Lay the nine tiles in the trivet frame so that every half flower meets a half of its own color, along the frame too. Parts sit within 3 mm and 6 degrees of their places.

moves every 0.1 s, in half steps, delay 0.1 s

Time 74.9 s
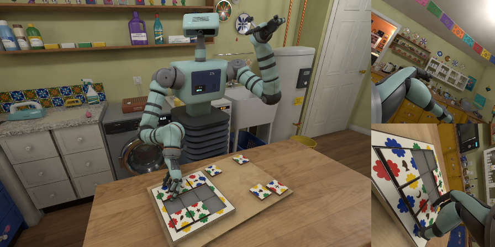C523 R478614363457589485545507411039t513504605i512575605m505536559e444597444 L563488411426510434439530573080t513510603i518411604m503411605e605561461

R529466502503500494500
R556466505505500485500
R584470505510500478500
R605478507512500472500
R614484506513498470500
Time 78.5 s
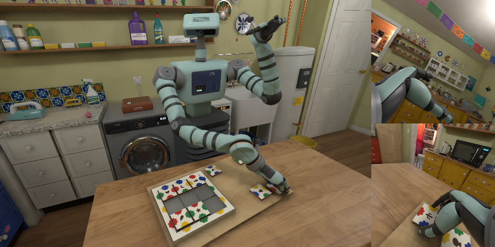C523 R576618367540588525553500415033t513507605i513569606m505536562e490581425 L563488411426510434439530573080t513510603i518411604m503411605e605561461

R499480503t501515498i501485498m500500497
R494466501499502498500m500500497
R476458498499512498500
R454456496500522500500m500500497
R429462492500536500500
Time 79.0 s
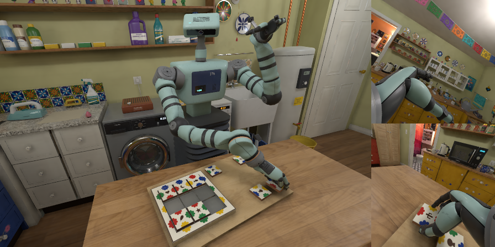C523 R573613366541588523550499413031t513509604i513569605m505536557e487582424 L564488411426510434439530573080t513510603i518411604m503411605e605561461

R411472489497546499500
R404480488497550499500m500500498
R404486488500550500500
R403490487500550500500
R403494487498552501500m500501499
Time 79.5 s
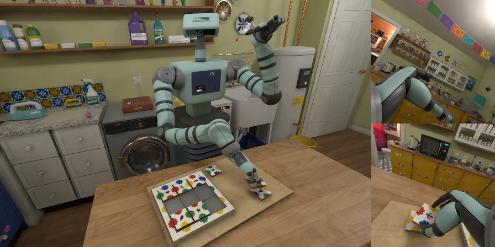C523 R550606363547588504511498401031t513509604i513569605m505536554e472591430 L563488411426510434439530573080t513510603i518411604m503411605e605561461

R404496488498552501500
R404496488498552501500
R403498487497552502500
R404500486498552504500
R407500486499552503500e501510518
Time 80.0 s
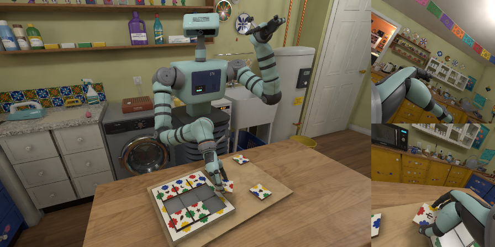C523 R523605358544588479463497407031t513509604i513568605m505537553e466598439 L563488411426510434439530573080t513510603i518411604m503411605e605561461

R405504487499554503500e501508513
R404506486499554503500e504506511
R407508486499552503500e508504507
R420508488499546503500e508502502
R432510490499538503500e506500499
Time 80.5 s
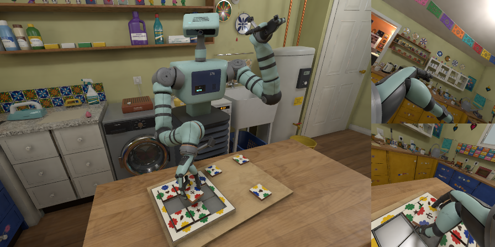C523 R497607353528588461424495435031t513509604i513568605m505537553e467601443 L563488411426510434439530573080t513510603i518411604m503411605e605561461

R450512494499528503500e503498498
R468514496499520503500
R484508500
hold
R499496503
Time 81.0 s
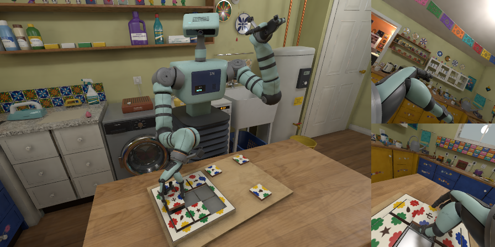C523 R484611350517588455411494455031t513509604i513568605m505537553e467601444 L563488411426510434439530573080t513510603i518411604m503411605e605561461

hold
R501498502500502500500
R501504502
R501510502500502500500
R501514502
R502514503
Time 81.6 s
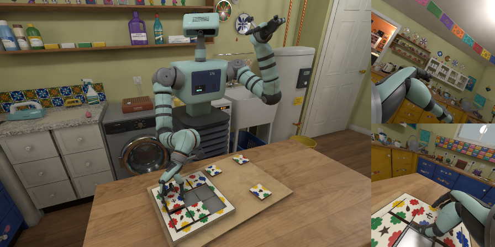C523 R484612350516588455411494456031t513509604i513568605m505537553e467601444 L563488411426510434439530573080t513510603i518411604m503411605e605561461

R499508503
R499502503
hold
Rt502514499m500501499
hold
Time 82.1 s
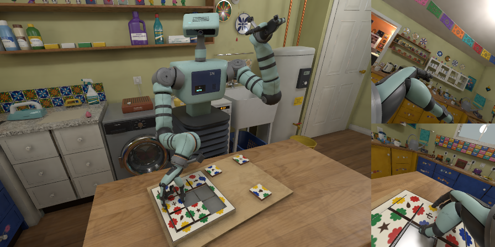C523 R484615350516588455410494456031t513509604i513568605m505537553e467602445 L563488411426510434439530573080t513510603i518411604m503411605e605561461

hold
Rt500507500i500493500
R501494502t499500500i500501500m500499501
Rt499499500
Rt500499500i501502500
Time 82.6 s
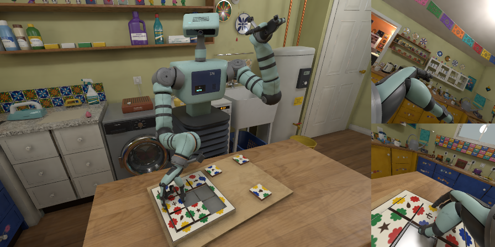C523 R484615350516588455410494456033t513508605i513570606m505538553e467601445 L563488411426510434439530573080t513510603i518411604m503411605e605561461

Rt500498500i500502500
Rt500497500i500502500
Rt500496500i500504500m500500503
R499494503m500500505
R499482503m500499506
R502470503500498500500m500500505
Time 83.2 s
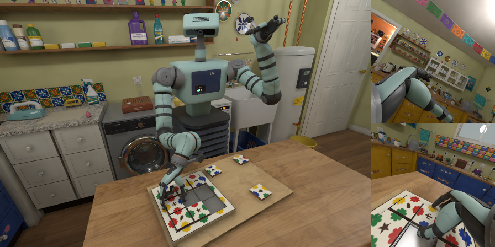C523 R484614350516588455410494456039t513504605i513574606m505537556e467601445 L563488411426510434439530573080t513510603i518411604m503411605e605561461

R514468504504486502500m500500504
R524470505509470504500e488492486
R532476504511456507500m500500502e477490483
R541482507512448509500e476488482
R545486506513444511500e476486479
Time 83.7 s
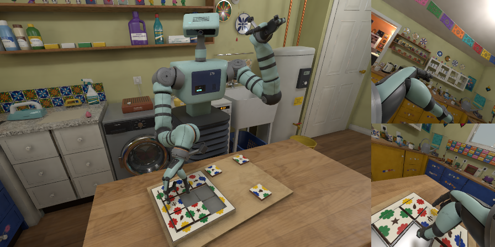C523 R489608351521591464422494438040t513503605i513575606m505537562e465600442 L563488411426510434439530573080t513510603i518411604m503411605e605561461

R548488507511442512500e478484478
R548490507510442513500e480482477
R548490507511442515500e482478473
R548492507509442516500
R549494509504442516500
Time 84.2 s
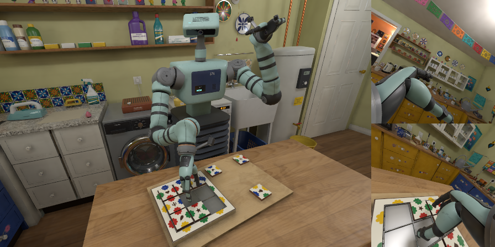C523 R502606353522597487465495407040t513503605i513575606m505537562e460596436 L563488411426510434439530573080t513510603i518411604m503411605e605561461

R549494509502444515500
R547494510502444515500
R547496510500442516500
R550496511498442517500
R550496511496444516500
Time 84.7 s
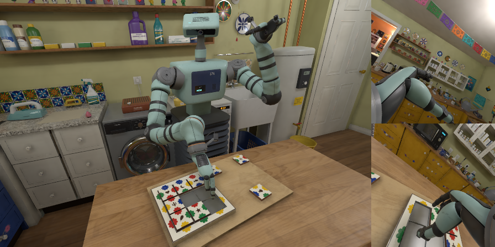C523 R515606355509600497519496402040t513503605i513575606m505537562e458590430 L563488411426510434439530573080t513510603i518411604m503411605e605561461

R550496511495444515500
R548498512493442516500
R548498512490442515500
R548498512489442513500
R546500513488442511500
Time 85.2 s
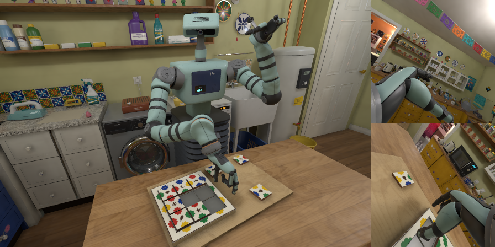C523 R528606358496600492567497426040t513503605i513575606m505537562e460584424 L563488411426510434439530573080t513510603i518411604m503411605e605561461

R546500513487444510500
R546500513486444508500
R546502513485444506500
R545502514484442504500
R544502512483442503500
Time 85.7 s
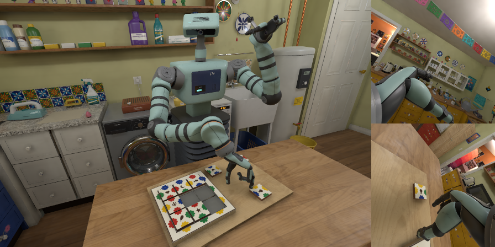C523 R541607360494597476596499472040t513503605i513575606m505537562e465580420 L563488411426510434439530573080t513510603i518411604m503411605e605561461

R542504513482444501500
R542506513481444499500
R541508511483444498500
R538508510485452497500
R531508510488460495500
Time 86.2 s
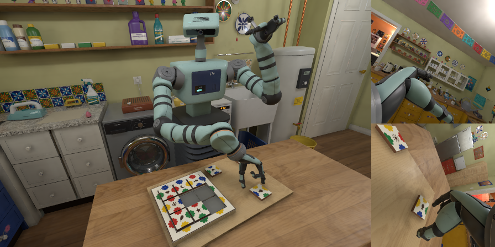C523 R553609362511592462597499526040t513503605i513575606m505537562e472577418 L563488411426510434439530573080t513510603i518411604m503411605e605561461

R523510508491468496500
R512512505494478497500
R506508503
R502500503
R499496503498500501500
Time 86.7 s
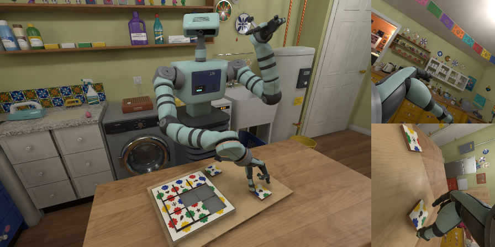C523 R559612363524588460587499549040t513503605i513575606m505537562e478576418 L563488411426510434439530573080t513510603i518411604m503411605e605561461

hold
R499498503
R499510503
R499522503
R499522503
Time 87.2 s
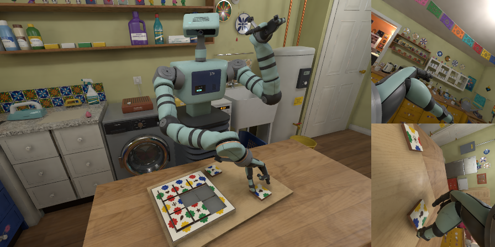C523 R559614363523588459587500549040t513503605i513575606m505537562e478577419 L563488411426510434439530573080t513510603i518411604m503411605e605561461

R499518503t500502500i500498500
R499510503t500504500i500496500
hold
Rt500504500i500496500
Rt500503500i500496500
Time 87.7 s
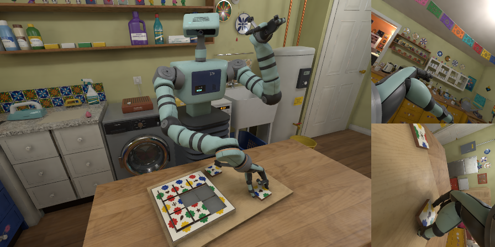C523 R559618363523588459587500549035t513506605i513571606m505537562e479578420 L563488411426510434439530573080t513510603i518411604m503411605e605561461

Rt500503500i500496500
Rt500499500i499500500
Rt500505500i500495500m500500499
Rt500510499i501490499m500500497
R499494503t500514499i501486499
R499482503m500500497
R497468502500502500500t500515498i501485498m500500497
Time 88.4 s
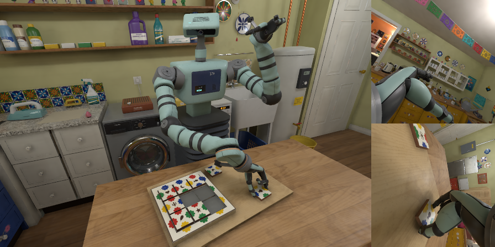C523 R559618363523588459587500549031t513509605i513568606m505537560e479578420 L563488411426510434439530573080t513510603i518411604m503411605e605561461

R488458500500512500500
R477456497500524500500m500500497
R464464493501540497500
R455472489501552497500e458518510
R452480488501556497500m500500498e465520515
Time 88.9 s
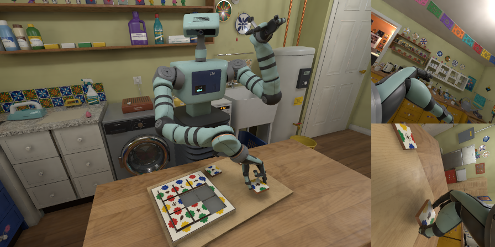C523 R554609362516588456595499532031t513509604i513568606m505537556e472578419 L563488411426510434439530573080t513510603i518411604m503411605e605561461

R454486487501556497500e471520514
R453490486499556498500e478520515
R453492486499556498500t501515499m500501498e488520516
R453494486499556498500e497520518
R454496487499556498500
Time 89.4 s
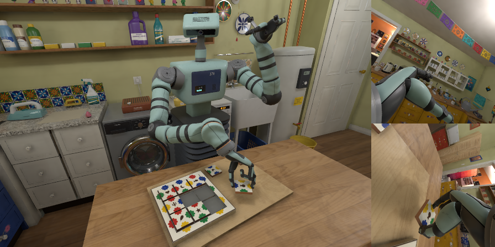C523 R540606357493588454598497480031t513509604i513568606m505537554e464584423 L563488411426510434439530573080t513510603i518411604m503411605e605561461

R453498486499558498500
R453500486500558500500
R453502486498556501500
R455504486498554501500
R459508489498550501500
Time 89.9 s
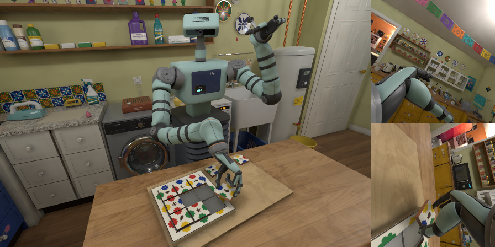C523 R526607353472588463574495432032t513509605i513568606m505538553e466589428 L563488411426510434439530573080t513510603i518411604m503411605e605561461

R465510490498542501500
R475512493498530501500
R484512496498520501500
R491508500500512500500
R498500504500504500500
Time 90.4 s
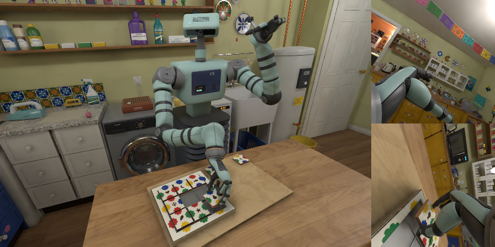C523 R517610350461588474546494411032t513509605i513568606m505538553e471591430 L563488411426510434439530573080t513510603i518411604m503411605e605561461

hold
hold
R501504502
R501512502
R501516502
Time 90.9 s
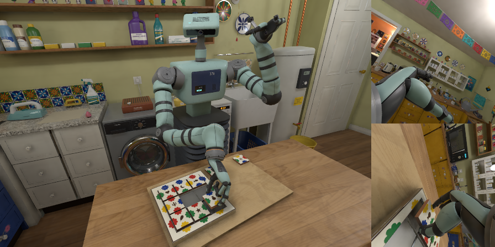C523 R517611350460588474544494411032t513509605i513568606m505538553e471592431 L563488411426510434439530573080t513510603i518411604m503411605e605561461

R499514503
R499508503
R498502501
hold
R501496502
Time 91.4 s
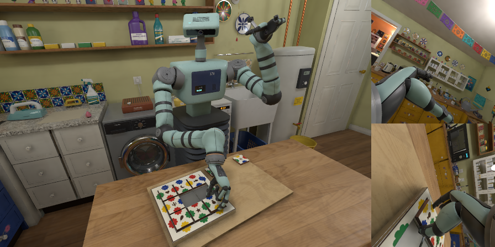C523 R517615350460588474545494411032t513509605i513568606m505538553e471592431 L563488411426510434439530573080t513510603i518411604m503411605e605561461

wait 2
Rt501511499i501490499
R499494503t500504500i500496500
Rt500499500i500501500
Rt500499500i500501500
Rt500498500i500502500
Rt500498500i500502500
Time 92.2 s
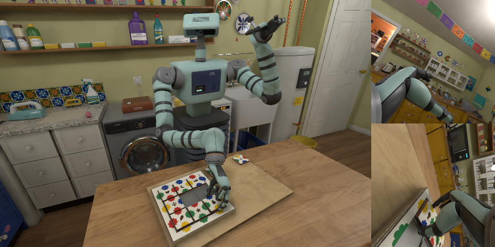C523 R517615350460588474545494411034t513507605i513570606m505538553e471592431 L563488411426510434439530573080t513510603i518411604m503411605e605561461

Rt500495500i500505500m500500501
Rt500497500m500499505
R501494502m500498506
R501482502m500499506
R500470504500498500500m500500505
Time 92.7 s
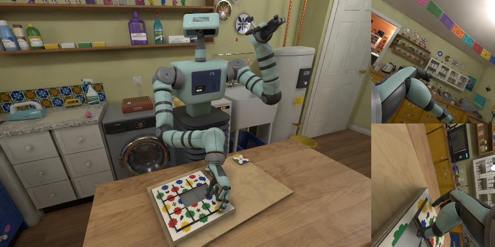C523 R517614350460588474545494411040t513503605i513574606m505537557e471592431 L563488411426510434439530573080t513510603i518411604m503411605e605561461

R500468516503486498500
R501468530506472494500
R501474543508458491500m500500501
R502482552512448489500
R503488554515444489500e438498505
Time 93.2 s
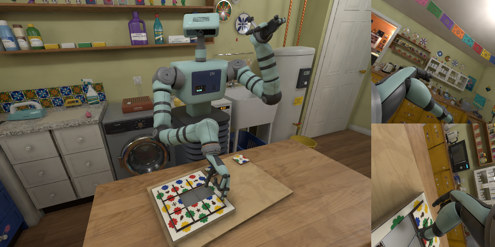C523 R517607355469591471561495421040t513503605i513575606m505536562e465593433 L563488411426510434439530573080t513510603i518411604m503411605e605561461

R503492554516442491500
R505494553517442493500
R505496553517444493500
R505498553519444494500
R506500554520442495500
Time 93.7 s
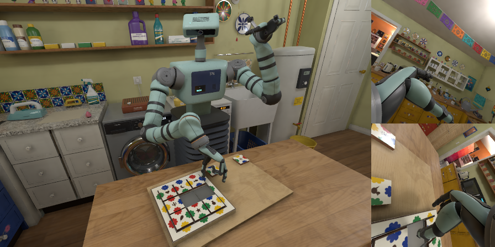C523 R519606369492596473593497463040t513503605i513575606m505536562e451592433 L563488411426510434439530573080t513510603i518411604m503411605e605561461

R507502553520442498500e492484486
R506504552519442501500e502484483
R506506552518442503500
R508506551519444505500
R508510546517450506500
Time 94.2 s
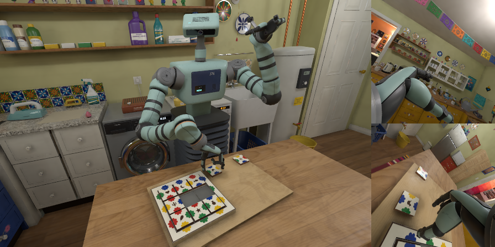C523 R521608384503599488599499515040t513503605i513575606m505536562e448587430 L563488411426510434439530573080t513510603i518411604m503411605e605561461

R507512540513458506500
R506514531509470504500
R503516521506480503500
hold
R500500504
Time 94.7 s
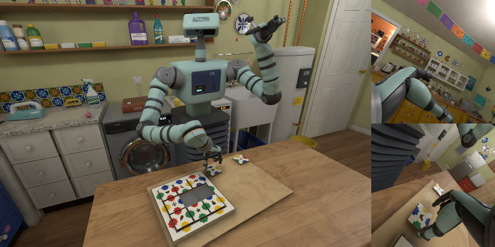C523 R522612393500600499588500548040t513503605i513575606m505536562e450584426 L563488411426510434439530573080t513510603i518411604m503411605e605561461

R500498504500498500500
hold
R501496502500500500500
R501498502
R501510502
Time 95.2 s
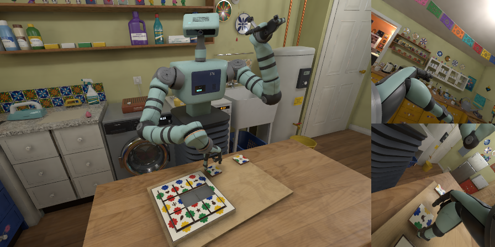C523 R523612394500600500587500550040t513503605i513575606m505536562e451584426 L563488411426510434439530573080t513510603i518411604m503411605e605561461

R502522503
R502524503
R499518503t500502500i500499500e510514510
R499510503t500504500i500496500
hold
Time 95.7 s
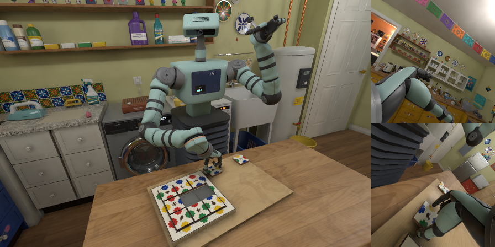C523 R523618394500600500587500550039t513504605i513574606m505536562e452587428 L563488411426510434439530573080t513510603i518411604m503411605e605561461

Rt500504500i500496500
Rt500503500i500496500
Rt500503500i500496500
Rt500499500i500501500
Rt500504500i500496500
Rt501510499i501490499m500500498
Rt501514499i501486498m500500497
hold
R501494502t500515498i501485498m500500497
R501482502m500500497
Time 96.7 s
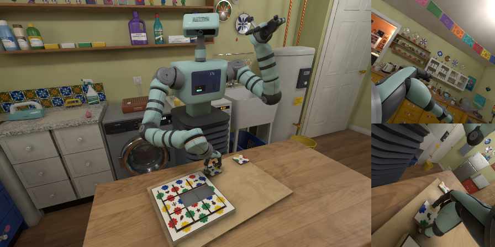C523 R523618394500600500587500550031t513509605i513568605m505536559e452587429 L563488411426510434439530573080t513510603i518411604m503411605e605561461

R498468501500504500500
R498464497500516500500m500500497
R496468493500532500500
R493474488500546500500
R493480483500556500500m500501498e482510517
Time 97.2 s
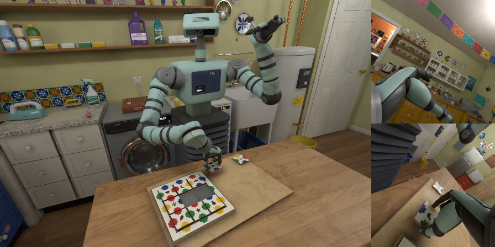C523 R522612392500600500592500538031t513509604i513568605m505536555e449585428 L563488411426510434439530573080t513510603i518411604m503411605e605561461

R492484482498560501500e486514520
R492488482498562501500e485512518
R492490482500562500500e488510516
R492492482500560500500e495510515
R492492482501560502500e500510512
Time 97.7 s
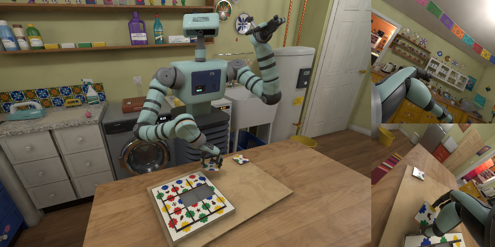C523 R520609387499600500598501482031t512509604i513568605m505537553e444588432 L563488411426510434439530573080t513510603i518411604m503411605e605561461

R492492482499560503500e505510509
R492494482498562501500e509512508
R493494483500562500500e514512508
R493494483500560500500e521512504
R492494482499560503500e529512502
